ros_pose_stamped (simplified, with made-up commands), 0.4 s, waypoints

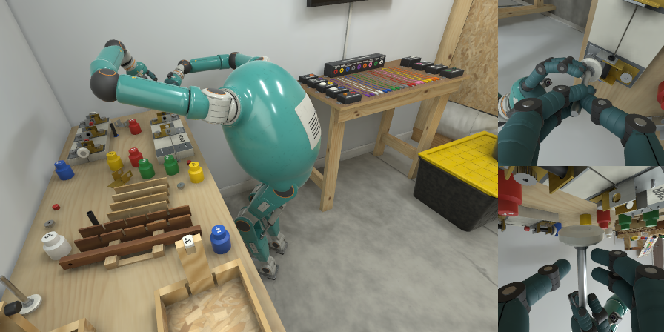R 517 5 1026, 1 94 -35, -100 1 0, 22, tips 0 -20 146, 12 19 147, -12 19 147. L 515 46 1083, 1 -57 -82, 49 71 -50, 0, tips 0 7 144, 12 -1 143, -12 -11 148. Base. Camera -387 948 1443, 36 -73 -57, -92 -40 -7
right_pose: {position: {x: 0.5173, y: 0.0053, z: 1.0256}, orientation: {x: -0.578, y: 0.586, z: 0.400, w: 0.404}}
right_gripper: {position: 0.0221}
right_thumb: {thumb_x: 0.0000, thumb_y: -0.0203, thumb_z: 0.1456}
right_index: {index_x: 0.0115, index_y: 0.0186, index_z: 0.1466}
right_middle: {middle_x: -0.0115, middle_y: 0.0191, middle_z: 0.1466}
left_pose: {position: {x: 0.5155, y: 0.0465, z: 1.0830}, orientation: {x: 0.243, y: 0.922, z: -0.290, w: 0.079}}
left_gripper: {position: 0.0000}
left_thumb: {thumb_x: 0.0000, thumb_y: 0.0074, thumb_z: 0.1442}
left_index: {index_x: 0.0115, index_y: -0.0005, index_z: 0.1433}
left_middle: {middle_x: -0.0115, middle_y: -0.0112, middle_z: 0.1475}
base: {forward: 0.0000, left: 0.0000, turn_left: 0.000}

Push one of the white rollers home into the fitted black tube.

right_pose: {position: {x: 0.5177, y: 0.0077, z: 1.0246}, orientation: {x: -0.578, y: 0.586, z: 0.399, w: 0.404}}
right_gripper: {position: 0.0224}
right_thumb: {thumb_x: 0.0000, thumb_y: -0.0204, thumb_z: 0.1450}
right_index: {index_x: 0.0115, index_y: 0.0190, index_z: 0.1472}
right_middle: {middle_x: -0.0115, middle_y: 0.0195, middle_z: 0.1464}
left_pose: {position: {x: 0.5154, y: 0.0459, z: 1.0832}, orientation: {x: 0.243, y: 0.922, z: -0.291, w: 0.079}}
left_thumb: {thumb_x: 0.0000, thumb_y: -0.0046, thumb_z: 0.1392}
left_index: {index_x: 0.0115, index_y: 0.0040, index_z: 0.1414}
left_middle: {middle_x: -0.0115, middle_y: 0.0088, middle_z: 0.1385}
base: {forward: -0.0001, left: -0.0001, turn_left: 0.000}
